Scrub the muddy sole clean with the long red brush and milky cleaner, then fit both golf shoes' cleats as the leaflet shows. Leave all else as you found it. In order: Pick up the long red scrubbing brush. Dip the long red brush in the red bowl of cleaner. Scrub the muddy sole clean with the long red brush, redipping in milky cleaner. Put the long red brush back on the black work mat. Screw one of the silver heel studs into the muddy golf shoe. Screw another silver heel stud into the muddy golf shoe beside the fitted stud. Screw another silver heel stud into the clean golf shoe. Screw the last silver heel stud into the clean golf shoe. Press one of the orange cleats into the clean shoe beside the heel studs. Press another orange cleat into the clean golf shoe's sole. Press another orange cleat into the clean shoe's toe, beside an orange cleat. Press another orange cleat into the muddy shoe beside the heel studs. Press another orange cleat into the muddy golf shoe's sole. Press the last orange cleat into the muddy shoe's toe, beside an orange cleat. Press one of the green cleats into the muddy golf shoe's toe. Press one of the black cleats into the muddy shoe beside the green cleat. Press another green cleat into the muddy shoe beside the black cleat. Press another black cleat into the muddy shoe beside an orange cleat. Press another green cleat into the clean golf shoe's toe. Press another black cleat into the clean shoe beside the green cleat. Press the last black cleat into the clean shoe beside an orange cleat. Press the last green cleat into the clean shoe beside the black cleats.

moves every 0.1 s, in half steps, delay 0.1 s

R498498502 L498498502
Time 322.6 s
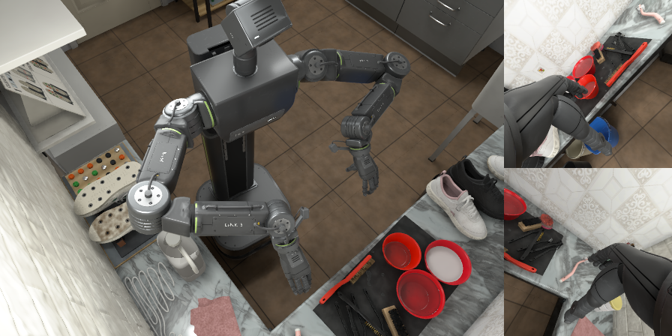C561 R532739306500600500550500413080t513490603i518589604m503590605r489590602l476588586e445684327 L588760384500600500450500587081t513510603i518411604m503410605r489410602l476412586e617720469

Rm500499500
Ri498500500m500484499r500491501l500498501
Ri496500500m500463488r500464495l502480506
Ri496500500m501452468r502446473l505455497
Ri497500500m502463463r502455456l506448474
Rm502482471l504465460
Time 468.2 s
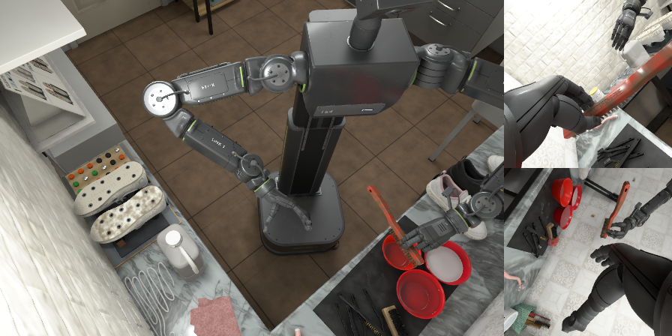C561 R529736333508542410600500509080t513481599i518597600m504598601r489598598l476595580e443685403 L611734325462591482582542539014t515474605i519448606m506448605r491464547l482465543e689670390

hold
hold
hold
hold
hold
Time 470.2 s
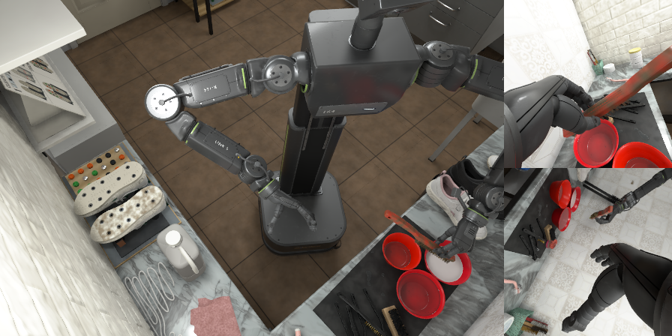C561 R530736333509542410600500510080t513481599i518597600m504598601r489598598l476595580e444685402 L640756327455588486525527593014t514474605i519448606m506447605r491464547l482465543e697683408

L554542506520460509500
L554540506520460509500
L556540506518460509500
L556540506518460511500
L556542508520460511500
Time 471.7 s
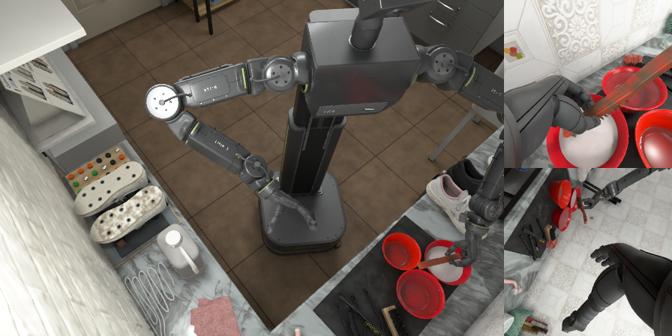C561 R530736333509542410600500510080t513481599i518597600m504598601r489598598l476595580e444685402 L665792329449585485464495593014t514474605i519448606m506447605r491464547l482465543e692703410

L496534510
L495514514
hold
L498498506
L502498498
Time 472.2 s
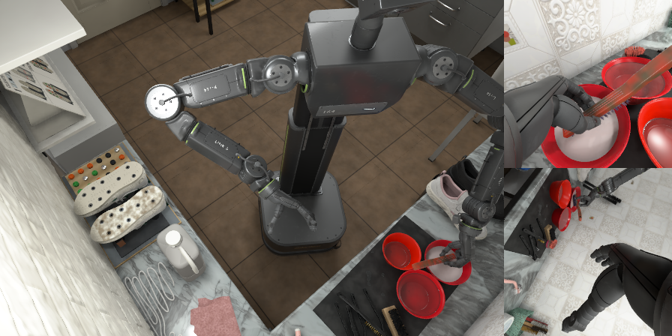C561 R530736333509542410600500510080t513481599i518597600m504598601r489598598l476595580e444685402 L664796331450585485464495593014t514474605i519448606m506447605r491464547l482465543e691707412

L504498490
L505498484
L503498484
L504498488
hold
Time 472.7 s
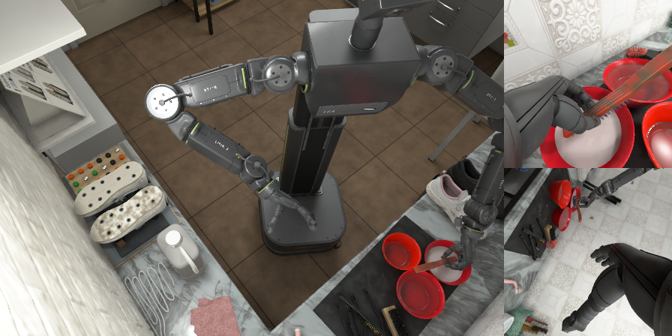C561 R530736333509542410600500510080t513481599i518597600m504598601r489598598l476595580e444685402 L665796328450585485464495593014t514474605i519448606m506447605r491464547l482465543e690707409

hold
hold
L496498508
L493498514
L491498518
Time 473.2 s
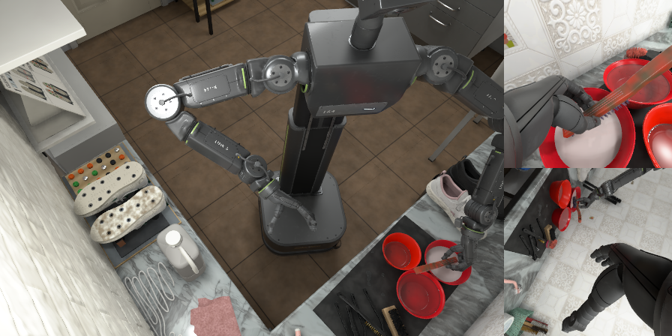C561 R530736333509542410600500510080t513481599i518597600m504598601r489598598l476595580e444685402 L665796328450585485464495593014t514474605i519448606m506447605r491464547l482465543e690707410

L493498518
L495500514
hold
L500500498
L504498490t503476491m499510496
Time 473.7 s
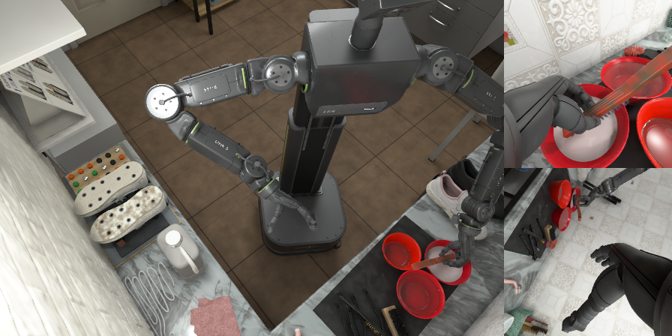C561 R530736333509542410600500510080t513481599i518597600m504598601r489598598l476595580e444685402 L664796330450585485464496593014t514474605i519448606m506447605r491464547l482465543e691707412

L505498484
L505498484
hold
hold
L498498506
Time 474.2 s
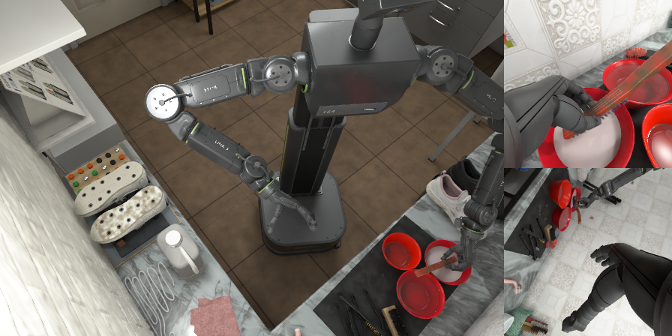C561 R530736333509542410600500510080t513481599i518597600m504598601r489598598l476595580e444685402 L665796327450585485464496593014t515474605i519448606m505448605r491464547l482465543e690707409

L497496514
L497480514
L496458508
L498428502
L498408502
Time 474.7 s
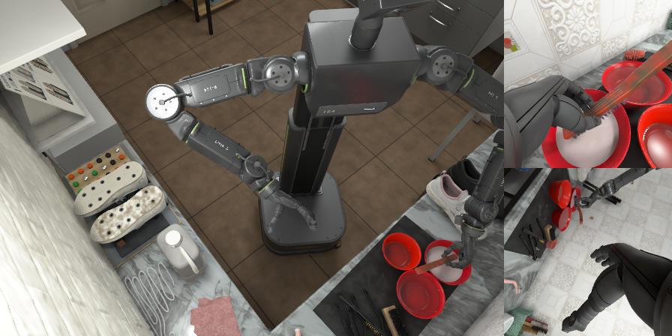C561 R530736333509542410600500510080t513481599i518597600m504598601r489598598l476595580e444685402 L665790329450585485464496593014t515474605i519448606m505448605r491464547l482465543e693702411

L490400502498504500500
L478404503494510498500e520428503
L466420503490522496500e514444505
L458434502484532493500t501476491e508464502
L450446500482538491500
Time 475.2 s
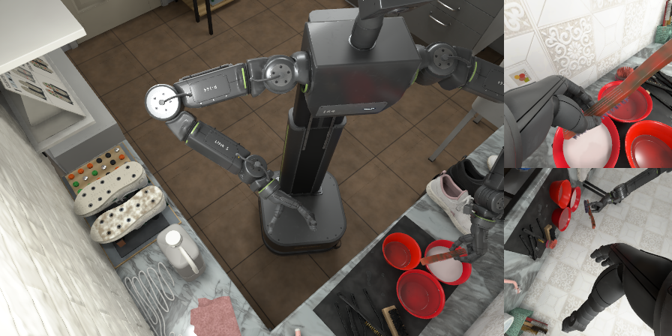C561 R530736333509542410600500510080t513481599i518597600m504598601r489598598l476595580e444685402 L660772329451586485473502596014t515474605i519448606m505448605r491464547l482465543e697689413

L444452498480542489500
L442454498478542489500
L442454498478542491500
L440454500478542491500
L440454500480540491500
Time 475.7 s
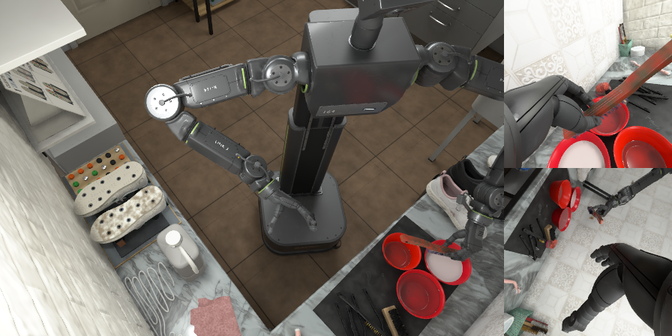C561 R530736333509542410600500510080t513481599i518597600m504598601r489598598l476595580e444685402 L648762328453587486504518598014t515474605i519448606m505448605r491464547l482465543e697686412

L440454500480540489500
L442454498480540489500t500476491m500509497
L442454498478542489500
L442454500480542491500
L440454500480542491500
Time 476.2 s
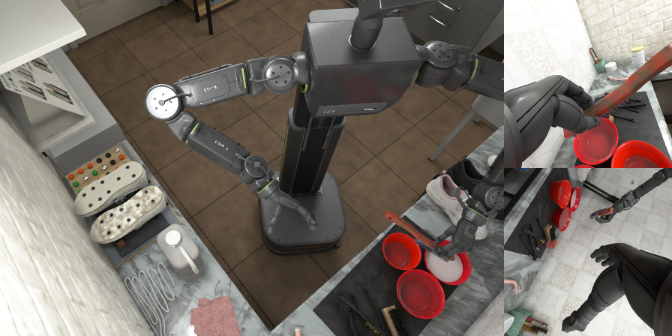C561 R530736333509542410600500510080t513481599i518597600m504598601r489598598l476595580e444685402 L636753328457589486534531589014t514474605i519448606m505447606r491464547l482465543e696682407

L442454498480540489500
L442454498478540489500
L442452500478540489500
L442452500480542491500
L442454500480542489500
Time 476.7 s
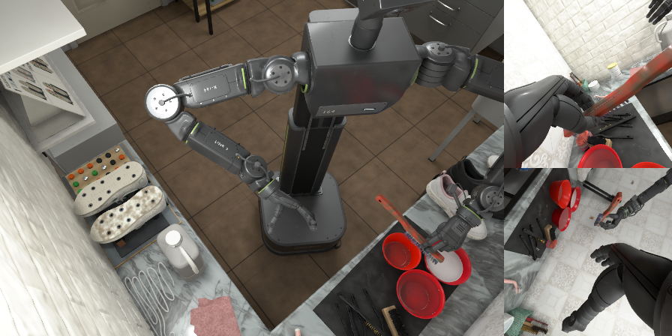C561 R530736333509542410600500510080t513481599i518597600m504598601r489598598l476595580e444685402 L624743327460590484561539569014t514474605i519448606m505447606r491464547l482465543e694676400

L440454500480542489500
L442456500480540489500
L448458500482536491500
L458464500484530493500
L472476501
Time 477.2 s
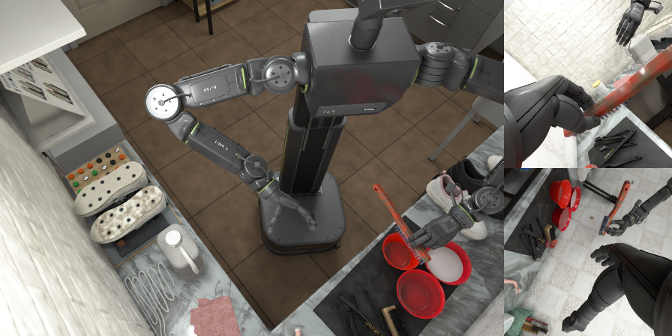C561 R530736333509542410600500510080t513481599i518597600m504598601r489598598l476595580e444685402 L612735327462591482580542543014t514474605i519448606m505447606r491464547l482465543e690670393

hold
L496496502498504500500
Lt502476491i499513495m499511496
hold
hold
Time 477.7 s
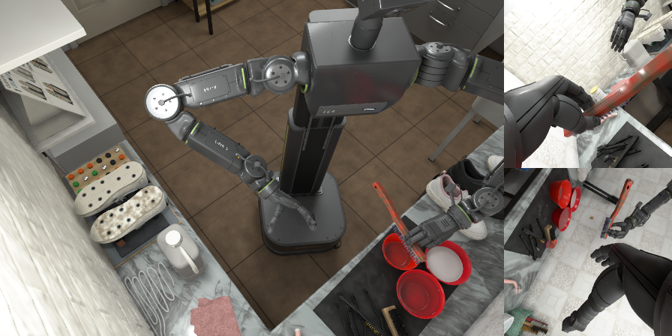C561 R530736333509542410600500510080t513481599i518597600m504598601r489598598l476595580e444685402 L610733326462591482582542539014t514474605i520449606m505447606r491464547l482465543e690670391

B500499498
B501495491
B503489481
B505483471
B506477462
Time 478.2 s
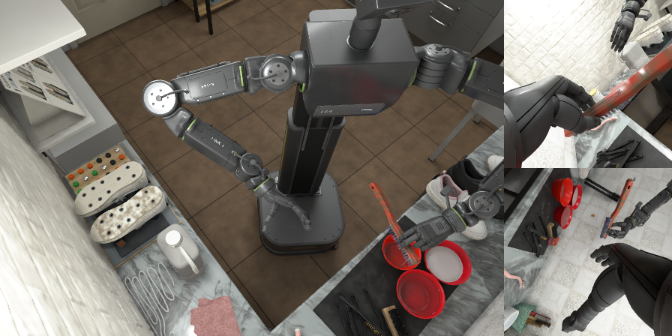C561 R521736334504542410600500505080t513481599i518597600m504598601r489598598l476595580e438685407 L602733323461590484584543535014t514474605i520449606m505447606r491464547l482465543e683670384

B507472452
Lt503476490m500511495 B508467444
B509463437
B509459431
B509456425
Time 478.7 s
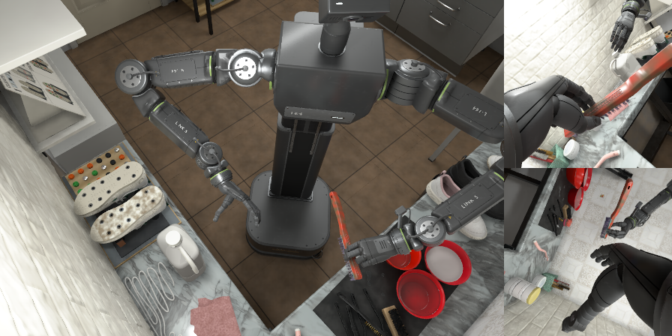C561 R482736341485543411599500484080t513481599i518597600m504598601r489598598l476595580e416685430 L558734314458591492589542516014t514474605i520449606m506448606r491464547l482465543e651670357

B510454421
B510452418
B510451416
B510451416
B510452418
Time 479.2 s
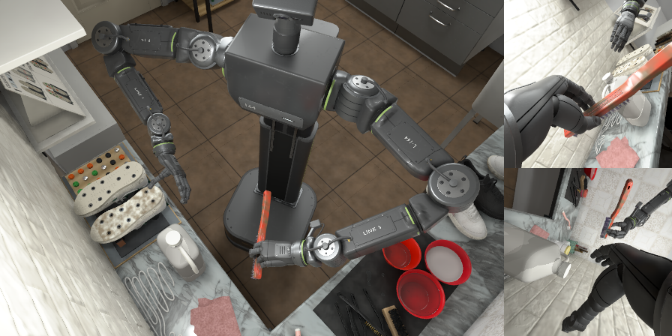C561 R430736365460543419589500455080t513481599i518597600m504598601r489598598l476595580e395684470 L495734317458591505590542489014t515474605i520449606m506448606r491464547l482465543e597670330

B510453420
B510455424
B509458429
B508462435
B508466441
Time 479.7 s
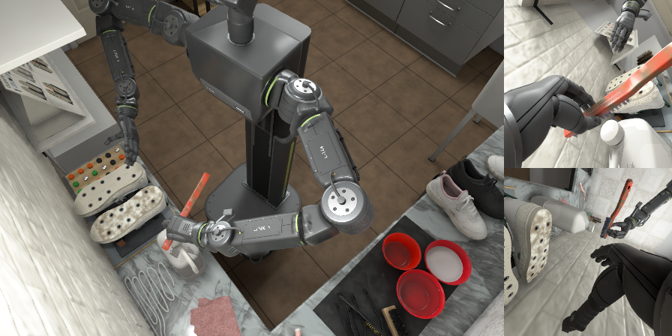C561 R392736400440543433574499433080t513481599i518597600m504598601r489598598l476595580e386684511 L441733336461591516584542465014t515474605i520449606m506448606r491464547l482465543e543669322

B507470449
B506475458
B505481468
B504488478
B502494488
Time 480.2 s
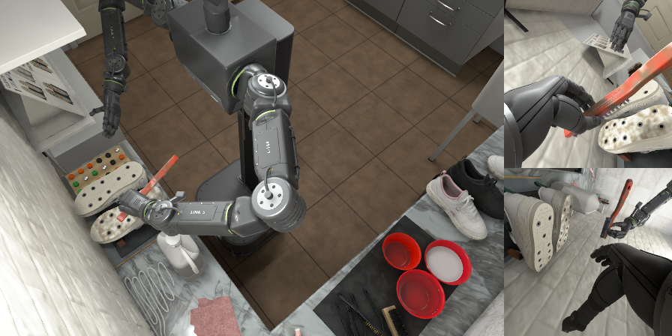C561 R376736423431542442564499423080t513481599i518597600m504598601r489598598l476595580e386685532 L416733352464591521578542454014t515474605i520449606m506448606r491464547l482465543e515670323

hold
hold
hold
hold
hold
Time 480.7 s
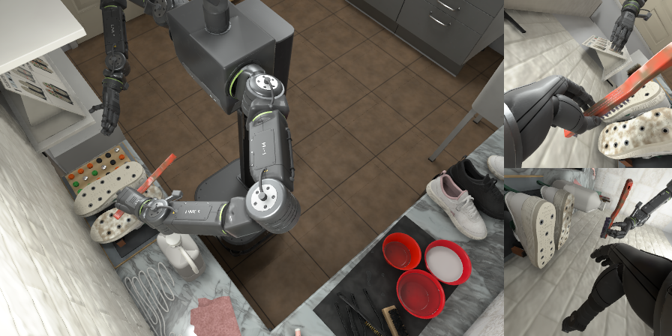C561 R376736423430542443563500423080t513481599i518597600m504598601r489598598l476595580e386685533 L415733352464591522578542453014t515474605i520449606m506448606r491464547l482465543e513670323

R526512493496500504500
R555526482492500510500
R587540469489500514500 Lt503476491m499511495
R605548462485500519500
R617554460483500521500
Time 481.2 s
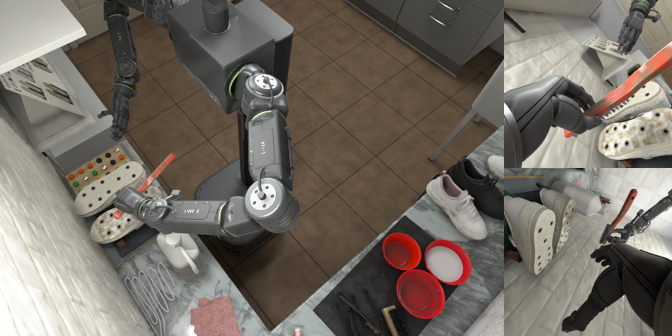C561 R387742419427534440563500423080t513481599i518597600m504598601r489598598l476595580e384695528 L415733352464591522578542453014t515474605i520449606m506448605r491464547l482465543e513670323

R620556457483500521500
R618558458483500521500
R618560456483498521500e541626426
R612568454483498521500e551618424
R604576450485498519500 L502500504
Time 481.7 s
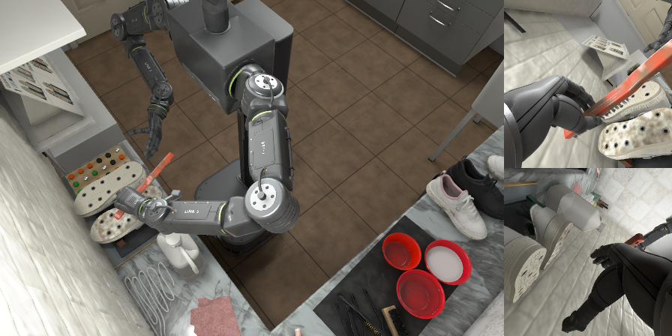C561 R411754409424514437564500423080t513481599i518597600m504598601r489598598l476595580e390723513 L415733352464591522578542453014t516474605i520449606m506448605r491464547l482465543e513670323

R590588447487500517500 L501510514496504494500
R576596445489500514500 L497522526491510486500
R564604444488500512500 L494536540487516476500
R556608444490498512500 L492546550483520471500
R544608438490498510500e560552406 L492552554481522467500
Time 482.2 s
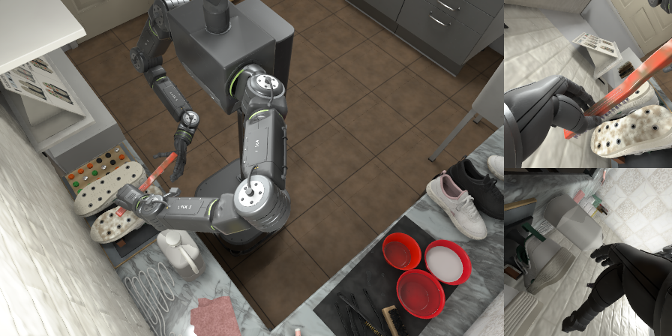C561 R427774397423499437563499423080t513481599i518597600m504598601r489598598l476595580e405741496 L415739358475595518578531445014t516474605i520449606m506448605r491464547l482465543e503664323

R527600433492498510500e554540402 L494554556479522467500
R491568428e529520413 L494554556479522467500
R457534430e502502434 L494556554481522467500
R436508436502500500500 L496566544485518473500
R432498445 L497576534489512480500
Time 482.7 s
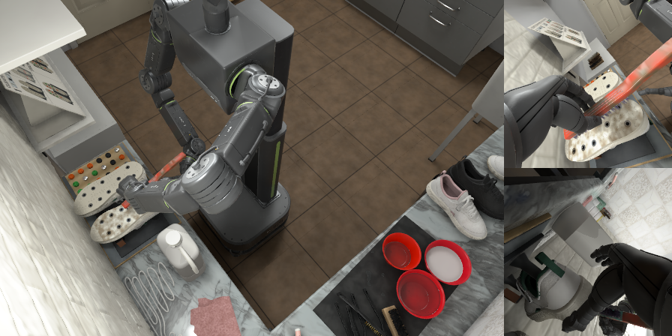C561 R425787382423493436564500423080t513481599i518597600m504598601r489598598l476595580e411746480 L414752368500600507572504431013t516475605i520449606m506448605r491464547l482465543e478656331

R444496456 L499580520
R463496469 L502574510
R481496483 L502558504t500476491m499509496
L502540502
R498498500 L502522502
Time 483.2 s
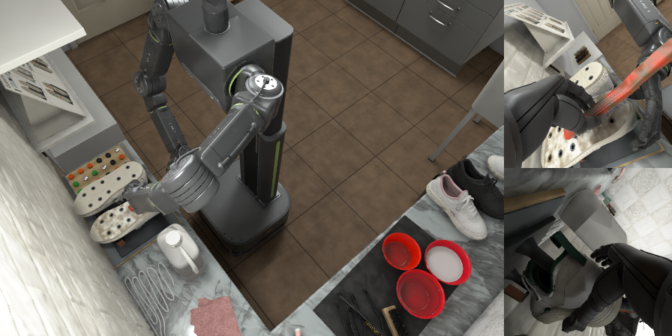C561 R417787375423493436564500423080t513481599i518597600m504598601r489598598l476595580e408744475 L414766370505600504570500429014t515475605i520449606m505448605r491464547l482465543e471666333

hold
hold
Rt500503502i500497502m500497502r500497502l500497502 L500498502498500500500
Rt500508505i500492505m500492505r500491504l500492506
Rt500511505i500488505m500488504r500487504l500490507
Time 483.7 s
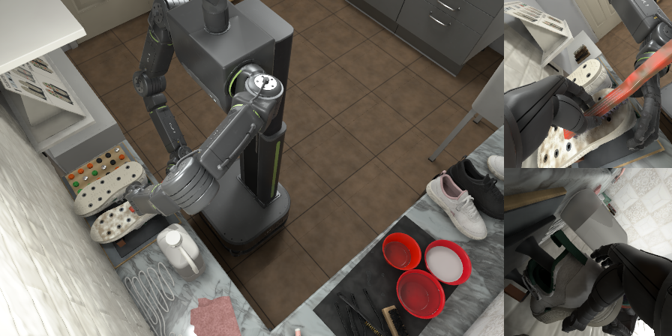C561 R416787375423493436564500423080t512483600i518594602m504595602r489595600l476592582e408744475 L414768370505600504570499429014t515475605i520449606m505448605r491464547l482465543e470667333

Rt500511504i500487504m500488503r500487502l500490506
Rt500513503i500489502m500488501r500490501l501491505
Rt500509501i500491500m500488500r500489500l501492504
Rt500505500i500495500m499490500r500495500l500497502
Rt500491498i500496500m499500500r500501500l500497501
